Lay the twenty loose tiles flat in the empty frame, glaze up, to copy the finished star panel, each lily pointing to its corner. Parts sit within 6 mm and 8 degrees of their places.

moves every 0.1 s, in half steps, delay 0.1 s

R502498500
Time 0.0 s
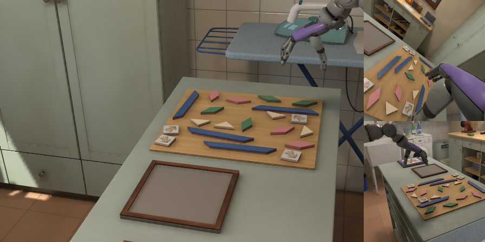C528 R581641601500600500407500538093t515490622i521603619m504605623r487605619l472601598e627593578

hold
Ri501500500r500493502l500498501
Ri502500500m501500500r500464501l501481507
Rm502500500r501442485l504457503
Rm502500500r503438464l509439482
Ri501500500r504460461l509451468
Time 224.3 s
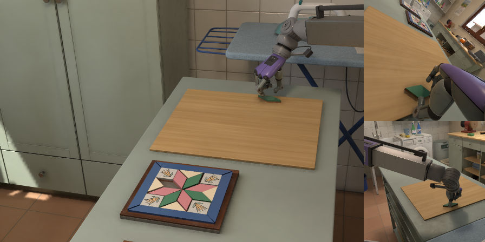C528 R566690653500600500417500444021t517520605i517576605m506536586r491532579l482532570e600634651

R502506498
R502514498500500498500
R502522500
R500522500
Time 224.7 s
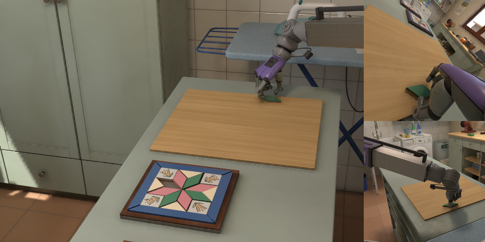C528 R566693653500600500417500444021t517520605i517576605m506536586r491532579l482532570e599636651

R500516500
hold
hold
Rt500502499i500498500
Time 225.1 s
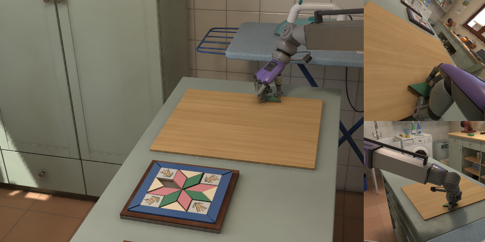C528 R566695653500600500417500444021t517520605i517576605m506536586r491532579l482532570e599638651

Rt500505498i500495500
Rt501508499i501492500
Rt500505499i500495500
Rt500503500i500495500
Rt500499500i500499499r500500499
Rt500501499i501496498m500499497r500499496l501499497
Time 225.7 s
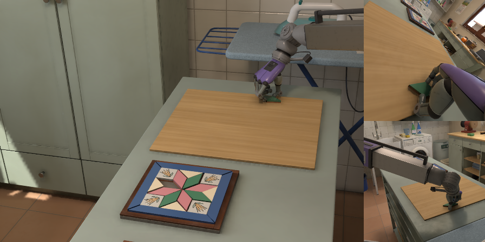C528 R566695653500600500417500444013t517525604i517570606m506536586r491532579l482532570e599638651

Rt500502499m500498496
Rt500504499i500495499m500498496r500499496l502499496
Ri500496499m500498496r500499496l502499496
Rm500498496r500499496
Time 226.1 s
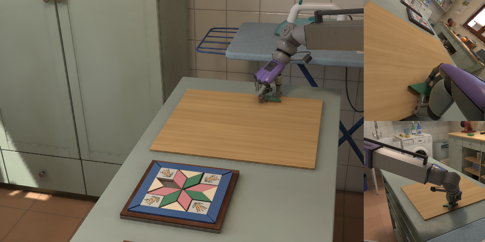C528 R566695653500600500417500444011t517525604i517569605m506534582r491530575l483531566e599638651

Rm500499496r500499496l501499496
Rm500499496r500499496
Rm500499496r500499496l501500498
R502492498m500499496r500499496l500501498
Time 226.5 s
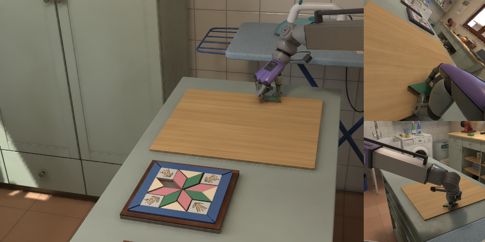C528 R566695653501600500417500444010t517525604i517569605m506532577r492529571l484530561e599638651

R502478498
R497468494m500500498r500500496l500501499
R488464483
R474470463m500501498r500500497
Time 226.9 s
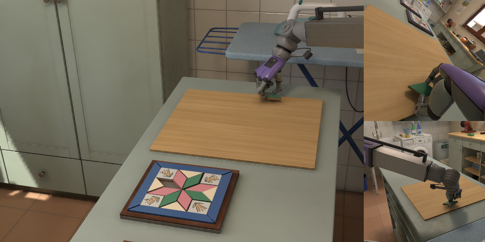C528 R565690652500600500417500444010t517525604i517569605m506532574r492529568l483531559e599633650

R460476441500502500500
R446484421
R438490408500504500500
R435496402
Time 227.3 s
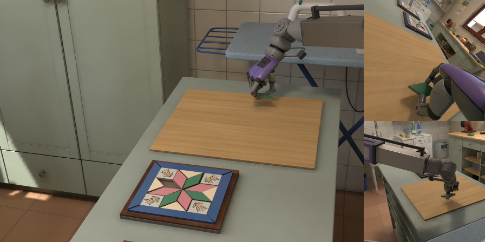C528 R556687638501600500417501445010t517525604i517569605m506533572r492529567l483531559e591630637

R433498400500504502500
R433498402
R433498402498504502500
R431500400
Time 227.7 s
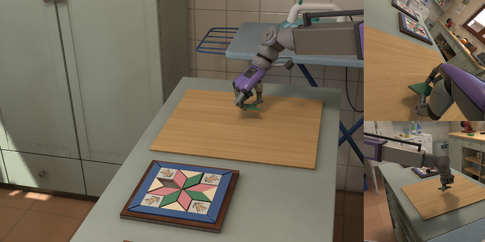C528 R542687618501600500415501447010t517525604i517569605m506533572r492529567l483531559e581630619

R433500400
R433498402500502502500
R433498402500504502500
R433498400500504502500
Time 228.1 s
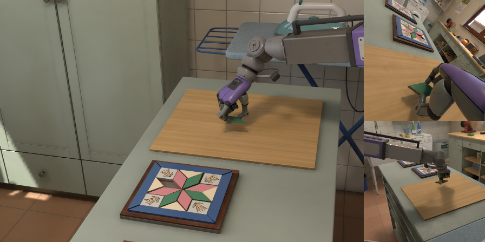C528 R529687598501600500414501448010t517525604i517569605m506533572r492529567l483531559e570630602

R433498402500504500500
R433498402
R433498402498504502500
R433498402
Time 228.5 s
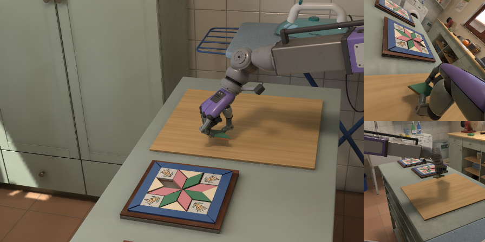C528 R515687579501600500413501450010t517525604i517569605m506533572r492529567l483531559e559630584

R432496404500504502500
R433496402
R435498402500504502500t501504498r500501498l501500500
R433498402
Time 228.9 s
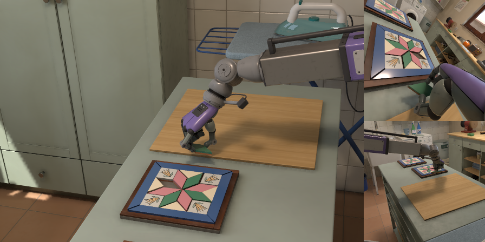C528 R502687559501600500412501452010t517525604i517569605m506533572r492529567l483531559e547630568

R433498402
R436502408498502502500
R443512417498504502500
R455518435
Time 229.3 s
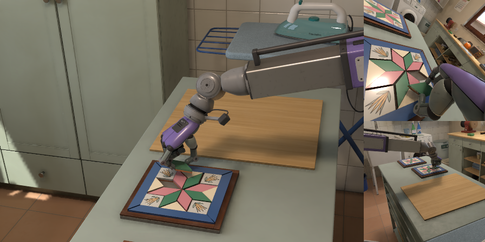C528 R489688541501600499411500454010t518526604i517569605m506533572r492529566l483531558e536631552

R469516452
R483510472
R493502489
hold
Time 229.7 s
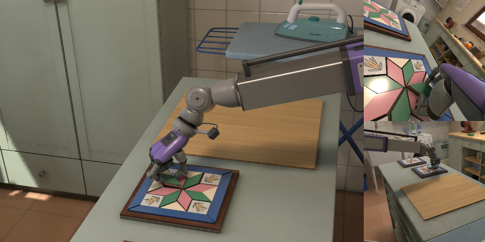C528 R485691533501600499411500455010t518526604i517569605m506533572r492529566l483531558e531634546

hold
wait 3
R504496502
hold
R504496502
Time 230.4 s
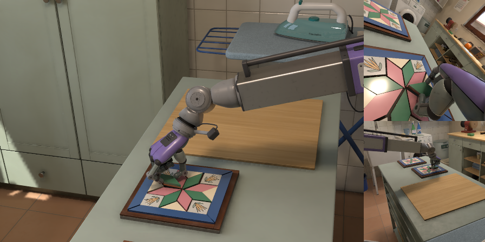C528 R485691534500600499411500455010t518526604i517569605m506533572r492529566l483531558e532634546

R504498502
hold
hold
R502496502489498493500
R504496502477494487500
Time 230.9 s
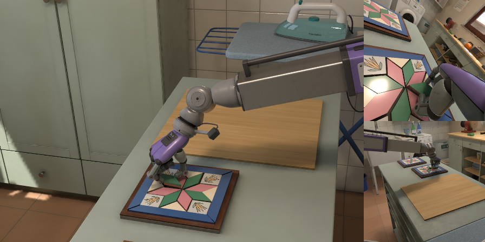C528 R485691534501600499411500454010t518526604i517569605m506533572r492529566l483531558e531634547

R502500504479494490500
R502504502
R500504500
R500500500
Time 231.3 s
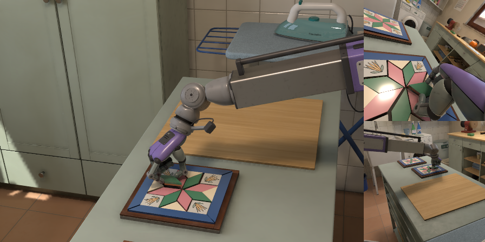C528 R485691534507599488412500452010t518526604i517569605m506533572r492529566l483531558e528636552

R500498500502500502500
R502498500506500503500
R502500500515500508500t499504498i501496499r500500498
R504502498521500510500
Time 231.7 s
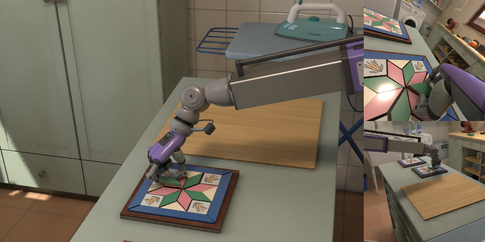C528 R485692534506599491412500452010t518526604i517569605m506533572r492529566l483531558e529635550

R504500498517500510500
hold
hold
hold
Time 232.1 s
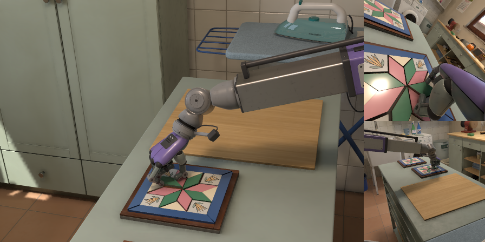C528 R485692534500600500412500452010t517526604i518570605m506533572r492529566l483531558e531635547

Rt500502499i500498499r500500499
Rt499500500i500501500r500500501l500500501
Rt500499500r499500500l499500500
Rr500500499l501500500
Rt500498500i500501500r500500499l501500500
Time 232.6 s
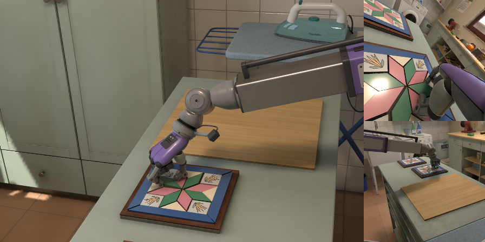C528 R485692534500600500412500452011t517525604i518571605m506533572r492529567l483531558e531635547

Rt500497501i500503500m500501504r500500503l500500504
Rt500496501i499504500m500502508r499501505l499500506
hold
Rm500501505r500501503l500500504
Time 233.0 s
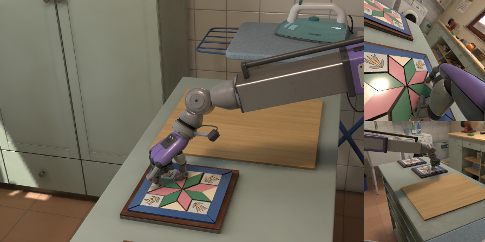C528 R485692534500600500412500452018t517521605i517574605m506534579r492530571l482531563e531635547

Rr500500502l501501502
hold
R502488502l500500501
R502472502l500500501
R508450501m500500502r500500501l500500502
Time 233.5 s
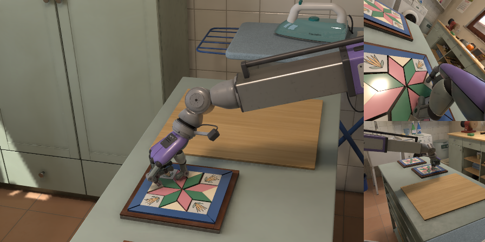C528 R485690534500600500412500452019t517521605i517575605m506534581r492530573l482531565e531633547

R520432498m500501504r500501503l500500504
R532422498t499497501i499503500m500502505
R542416499t498493503i498507503r500501503l500501502
R547418497t498491507i498510509l500501502
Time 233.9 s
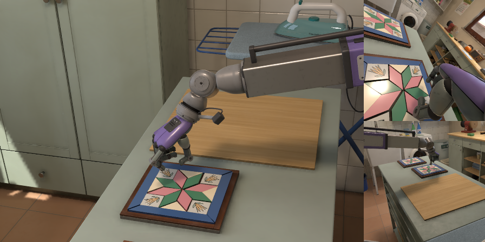C528 R490676533500600500412500452023t516518606i516578606m506536585r492531577l482531568e537621546

R547424497500500502500t499488512i499511513m500500501l500501502
R540432499t500490513i500515512l500501502
R534442500t499489509i501509507
R524454499t500493504
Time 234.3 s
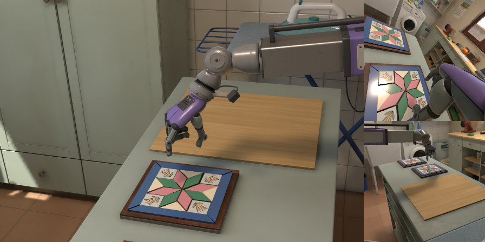C528 R498663533499600500412499452045t515505620i515594621m506536586r492531578l482532570e545610545

R516466500
R510478501t501498501
hold
R504496500t500499500
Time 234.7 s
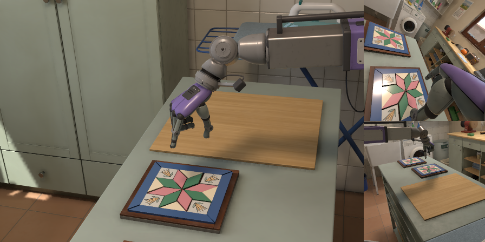C528 R500658533499600500412499452050t516500622i516594621m506536586r492531578l482532570e547606545

hold
hold
hold
hold
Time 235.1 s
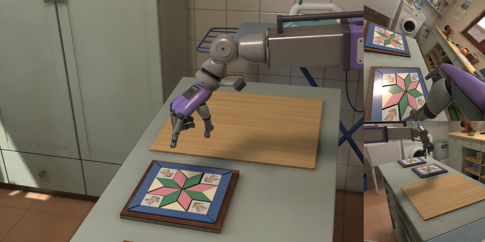C528 R500658533499600500412499452050t515500622i516594621m506536586r492531578l482532570e547606545

hold
hold
hold
hold
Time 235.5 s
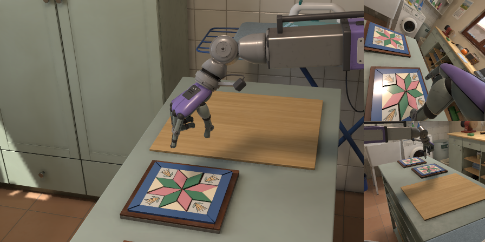C528 R500658533499600500412499452050t515500622i516594621m506536586r492531578l482532570e547606545

done
